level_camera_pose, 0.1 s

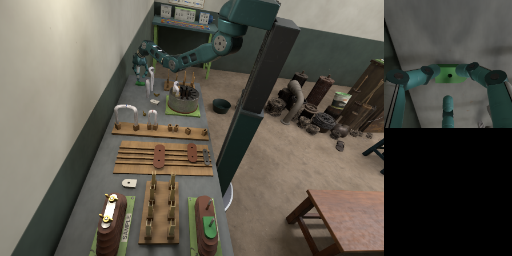R -271 644 1273, 0 100 0, 87 0 -50, 46, tips 0 -22 152, 19 11 152, -43 25 153. Base. Camera 699, 10 64 76, 99 -16 0
R432661568500600500587500450046t500500500i500500500m500500500 B500500500

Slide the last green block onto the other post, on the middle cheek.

R432667568500600500587500450046
